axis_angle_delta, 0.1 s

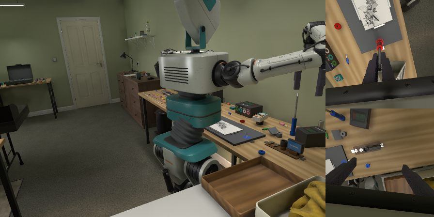R 369 -400 336, 0 0 -100, -57 -82 0, 128. L 484 256 231, 0 0 -100, -90 44 0, 9. Base. Camera -702 -735 576, 57 77 -29, 79 -61 -7

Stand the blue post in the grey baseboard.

right position: 0.0 0.0 0.0
left position: 0.0 0.0 -0.5; gripper: 0.0
base: 0.0 0.0 0.0
